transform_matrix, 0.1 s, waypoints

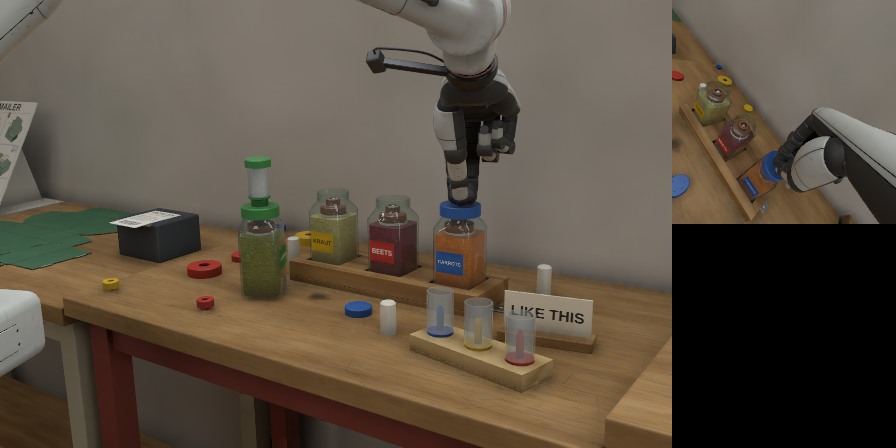R 520 -564 169, 10 -1 -100, 99 4 10, 0, tips 21 62 174, 30 73 178, 8 69 176, -14 60 80, -31 60 72. Base. Camera -568 -695 393, 93 27 -24, 27 -96 -3
matrix: -0.040 0.995 0.096 0.520 0.999 0.040 -0.006 -0.564 -0.010 0.096 -0.995 0.169; gripper: 0.000; thumb: 0.021 0.062 0.174; index: 0.030 0.073 0.178; middle: 0.008 0.069 0.176; ring: -0.014 0.060 0.080; little: -0.031 0.060 0.072
base: 0.000 0.000 0.000

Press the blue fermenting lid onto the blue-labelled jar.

matrix: -0.042 0.996 0.074 0.524 0.999 0.042 -0.006 -0.563 -0.009 0.074 -0.997 0.168; gripper: 0.001; thumb: 0.027 0.103 0.152; index: 0.028 0.050 0.167; middle: 0.007 0.052 0.165; ring: -0.014 0.061 0.079; little: -0.030 0.059 0.073
